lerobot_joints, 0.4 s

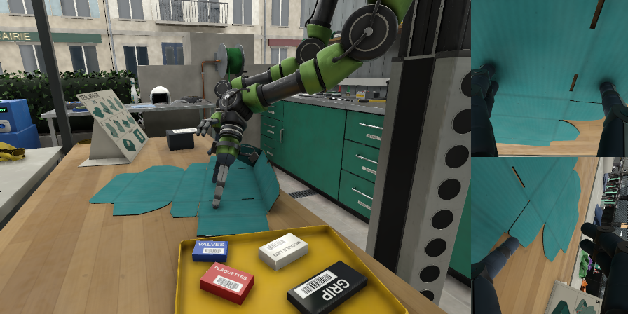R joints 17 8 67 20 -71 -82, 552 -211 82, 45 73 -51, 27 44 86, 79, tips 0 -48 146, 12 47 147, -12 47 147. L joints -29 12 58 -41 -80 -46, 509 82 18, 26 -3 -96, 4 100 -2, 126, tips 0 75 145, 12 -75 146, -12 -74 147. Torso joints 808. Base. Camera 491 754 316, -5 -96 -29, -100 5 -2
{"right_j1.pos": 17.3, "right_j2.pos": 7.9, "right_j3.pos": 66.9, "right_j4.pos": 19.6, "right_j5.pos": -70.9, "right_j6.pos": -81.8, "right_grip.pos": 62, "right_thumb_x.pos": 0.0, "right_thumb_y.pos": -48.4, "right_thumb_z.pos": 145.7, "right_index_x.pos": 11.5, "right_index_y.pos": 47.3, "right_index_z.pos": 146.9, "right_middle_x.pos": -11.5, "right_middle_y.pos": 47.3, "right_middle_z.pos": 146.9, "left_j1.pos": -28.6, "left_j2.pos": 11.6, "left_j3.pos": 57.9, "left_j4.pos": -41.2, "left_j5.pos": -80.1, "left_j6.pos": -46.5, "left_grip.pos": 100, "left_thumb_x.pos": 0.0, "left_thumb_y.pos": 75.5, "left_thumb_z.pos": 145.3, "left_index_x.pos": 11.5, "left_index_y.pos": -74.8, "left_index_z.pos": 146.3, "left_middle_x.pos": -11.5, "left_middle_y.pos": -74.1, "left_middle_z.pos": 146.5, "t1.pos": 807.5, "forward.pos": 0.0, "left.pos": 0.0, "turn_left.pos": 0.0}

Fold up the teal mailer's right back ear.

{"right_j1.pos": 16.8, "right_j2.pos": 12.7, "right_j3.pos": 56.7, "right_j4.pos": 21.2, "right_j5.pos": -65.0, "right_j6.pos": -81.7, "right_grip.pos": 63, "right_thumb_x.pos": 0.0, "right_thumb_y.pos": -48.3, "right_thumb_z.pos": 145.8, "right_index_x.pos": 11.5, "right_index_y.pos": 47.9, "right_index_z.pos": 146.9, "right_middle_x.pos": -11.5, "right_middle_y.pos": 47.9, "right_middle_z.pos": 146.9, "left_j1.pos": -28.6, "left_j2.pos": 11.9, "left_j3.pos": 55.7, "left_j4.pos": -41.6, "left_j5.pos": -78.5, "left_j6.pos": -45.9, "left_grip.pos": 94, "left_thumb_x.pos": 0.0, "left_thumb_y.pos": 61.2, "left_thumb_z.pos": 150.2, "left_index_x.pos": 11.5, "left_index_y.pos": -52.5, "left_index_z.pos": 152.3, "left_middle_x.pos": -11.5, "left_middle_y.pos": -74.1, "left_middle_z.pos": 146.5, "t1.pos": 806.7, "forward.pos": 0.1, "left.pos": -0.1, "turn_left.pos": 0.0}
